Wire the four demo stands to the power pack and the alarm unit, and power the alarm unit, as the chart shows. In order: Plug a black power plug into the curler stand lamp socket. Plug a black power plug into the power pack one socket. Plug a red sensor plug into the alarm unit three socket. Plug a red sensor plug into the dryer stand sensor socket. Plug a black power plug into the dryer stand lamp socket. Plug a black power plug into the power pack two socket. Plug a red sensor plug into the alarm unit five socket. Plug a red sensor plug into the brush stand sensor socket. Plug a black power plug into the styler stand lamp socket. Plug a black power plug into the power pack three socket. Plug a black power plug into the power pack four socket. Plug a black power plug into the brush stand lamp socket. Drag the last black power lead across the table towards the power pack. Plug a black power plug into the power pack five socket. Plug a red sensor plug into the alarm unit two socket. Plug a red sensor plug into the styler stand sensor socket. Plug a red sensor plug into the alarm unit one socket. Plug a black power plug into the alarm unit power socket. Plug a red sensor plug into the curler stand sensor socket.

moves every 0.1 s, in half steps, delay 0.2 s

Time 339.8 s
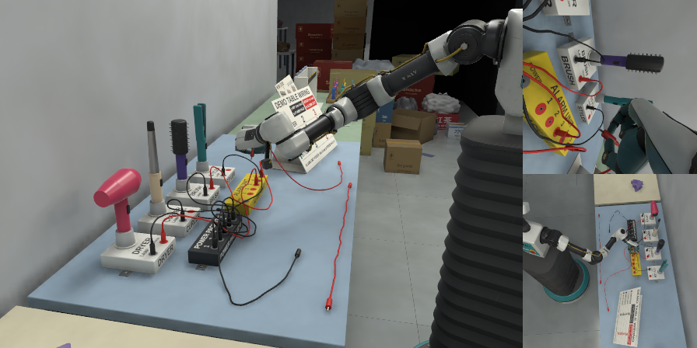C520 R494601586516560578403497523001t515534608i518555610m507544566r490542559l478541553e578561585

R509496443502494499500 B495486487
R510498440500494500500 B494486487
R510496437 B494486487
R510496437501494502500 B494485486
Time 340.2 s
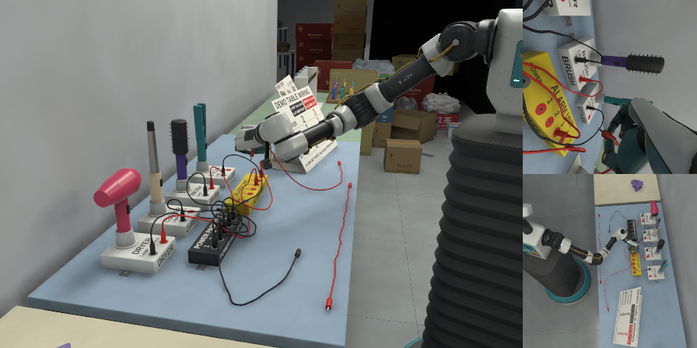C520 R494601586516560579403497522001t515534608i518555610m507544566r490542559l478541553e578568585

R510496434501494502500 B494484486
R508498438500494500500 B495485486
R508498438500494500500 B495486487
R508496438500494500500 B495486487
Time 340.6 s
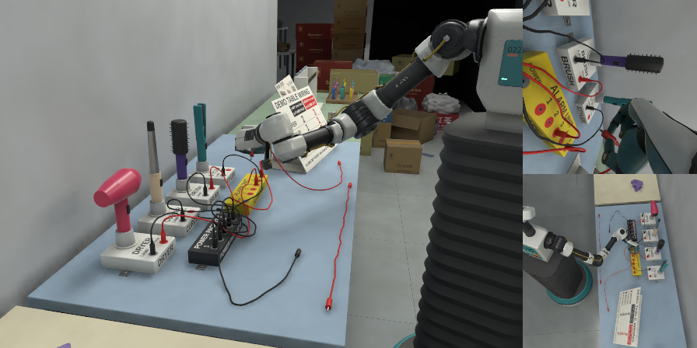C520 R494601586516560579403497522001t515534608i518555610m507544566r490542559l478541553e578574584

R509496443500496500500 B495487488
R509496448500496500500 B495488489
R509498456500496500500 B495489490
R507496462500496500500 B496490491
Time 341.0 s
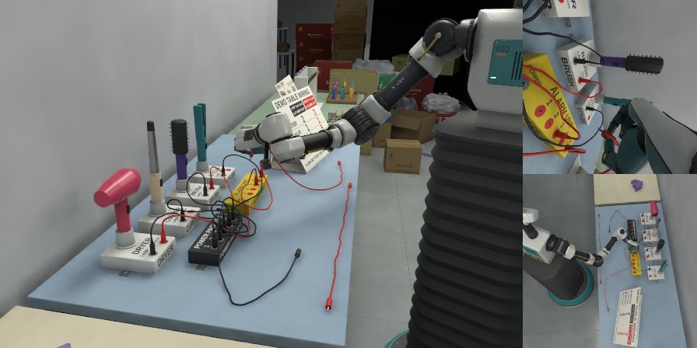C520 R494601585516559579403497522001t515534608i518555610m507544566r490542559l478541553e578578583

R506496468 B497492493
R504496472500498500500 B498494494
R504498479500498500500 B499496496
R503496488 B499497497
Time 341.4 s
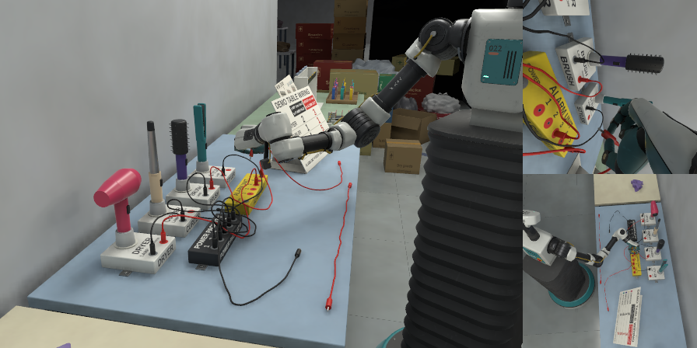C520 R494601586516560579403497523001t515534608i518555610m507544566r490542559l478541553e578580582

hold
hold
hold
hold
